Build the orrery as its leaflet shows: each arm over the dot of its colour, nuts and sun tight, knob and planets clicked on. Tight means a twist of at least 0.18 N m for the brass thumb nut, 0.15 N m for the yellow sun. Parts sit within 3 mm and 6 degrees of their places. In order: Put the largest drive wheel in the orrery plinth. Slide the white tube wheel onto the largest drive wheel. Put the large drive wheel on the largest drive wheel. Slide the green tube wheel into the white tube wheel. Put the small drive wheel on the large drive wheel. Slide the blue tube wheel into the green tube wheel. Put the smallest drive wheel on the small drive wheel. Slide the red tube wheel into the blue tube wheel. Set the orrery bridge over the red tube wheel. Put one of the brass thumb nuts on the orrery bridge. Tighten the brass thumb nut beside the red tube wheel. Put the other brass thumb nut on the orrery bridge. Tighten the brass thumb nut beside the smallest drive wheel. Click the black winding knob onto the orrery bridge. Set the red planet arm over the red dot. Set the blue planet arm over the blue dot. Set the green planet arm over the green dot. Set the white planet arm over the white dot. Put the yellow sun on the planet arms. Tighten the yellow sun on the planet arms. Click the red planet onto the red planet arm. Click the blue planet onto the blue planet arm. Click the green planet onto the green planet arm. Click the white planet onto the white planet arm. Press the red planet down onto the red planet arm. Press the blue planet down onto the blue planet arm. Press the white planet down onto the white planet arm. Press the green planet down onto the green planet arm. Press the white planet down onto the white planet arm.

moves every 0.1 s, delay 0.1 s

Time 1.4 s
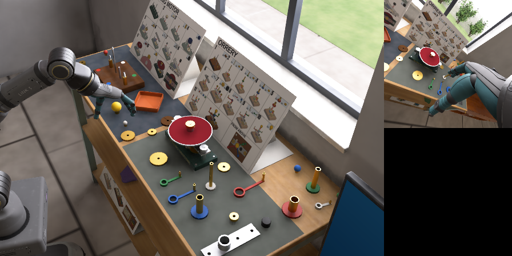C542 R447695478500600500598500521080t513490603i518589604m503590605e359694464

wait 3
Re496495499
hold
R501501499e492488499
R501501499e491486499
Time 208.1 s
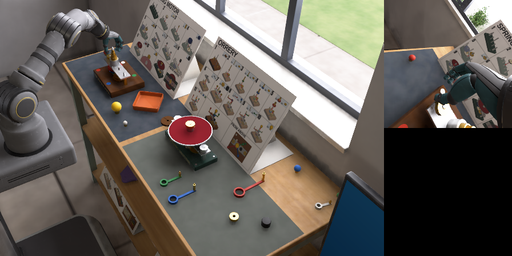C542 R420743640500600500565500576038t516513605i520564605m505564605e403668545

R512500480
R504501477t492498500
R494500479t494495500
R487500484t496493500e498486491
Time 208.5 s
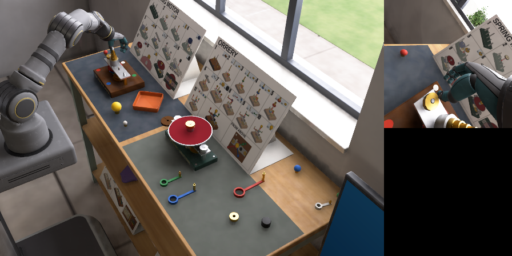C542 R426743636500600500565500576031t512520604i520564605m505564605e405665542

R483499490t499494500e497491495
R482499497t501495500
R483499499t503497500
R486500497t504498500
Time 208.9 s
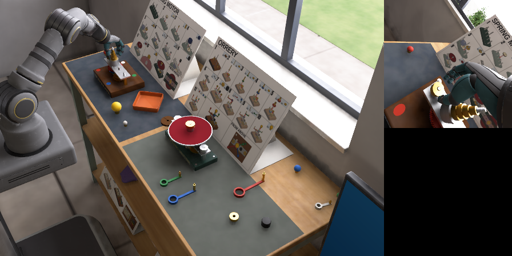C542 R421743632500600500565500576038t508514604i520564605m505564605e405661539

R491500494500494500500t504500500
R496500495500483500500t503501500
R499500496500473500500t501502500
R500500498500467500500
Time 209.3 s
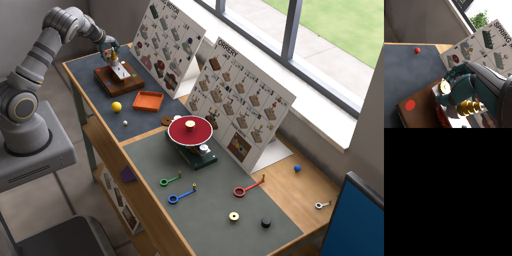C542 R417743631500600500561500579039t512512604i520564605m505564605e404660539

R500500499500470500500t500502500
hold
hold
hold
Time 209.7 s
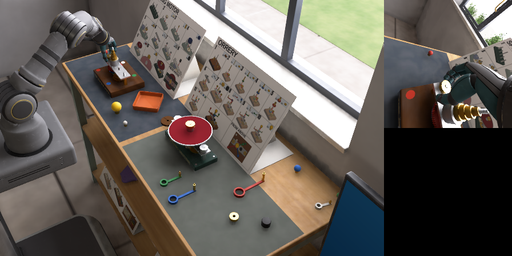C542 R417744631501600500532500595037t513514604i520564605m505564605e411662535

Rt500505500i500495500m500495500
R501499499
Ri500495500m500495500
Rt500504500i500495500m500495500
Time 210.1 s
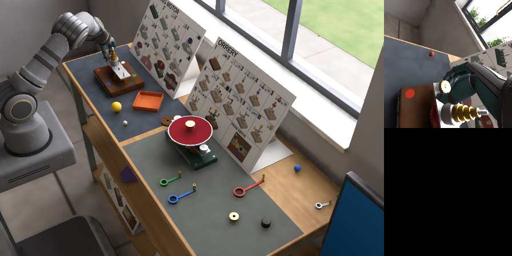C542 R417744631501600500531500595030t513517604i520561605m505561605e411662534

Ri500495500m500495500
Rt500504500i500495500m500495500
Rt500504500i499500500m500500499
R500499499i499497499m500498499
Rt501511497i499493498m500493497
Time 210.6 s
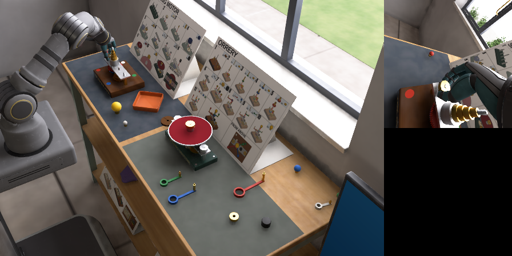C542 R417743631501600500531500595022t513522605i520557606m505557605e411662534

Rt502519494i499488497m500489496
Rt502521492i498488496m500488495
Rt502522492i498487496
Rm499488496
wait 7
R500499499500505500500
R500499499500511500500
R500499499500518500500
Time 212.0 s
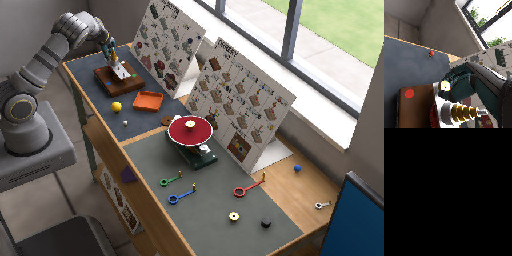C542 R417743631501600500531500595019t512523604i520555605m505554605e411662534

R500499499500523500500
R500499499500526500500
R501499499500527500500t507522493e484498512
R501499499500527500500
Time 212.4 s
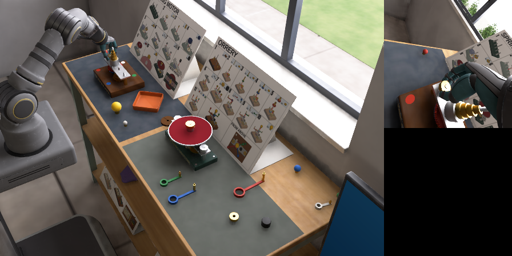C542 R417744631500600500551500586019t509523604i520554605m505555606e405659537

R501499499500526500500
R501499499500521500500
R501499498500516500500
R501499498500512500500t509522492
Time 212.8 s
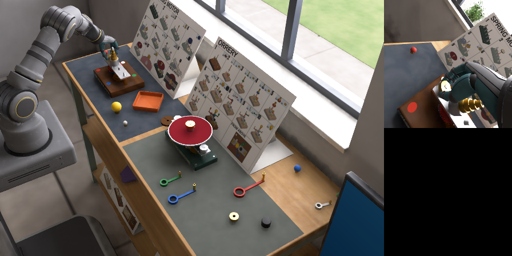C542 R417744631500600500572500569019t509523604i520554605m505555606e401660541

R501499498500510500500
R501499498500510500500t511522492m499487495
R500499499500509500500
R500499499500509500500
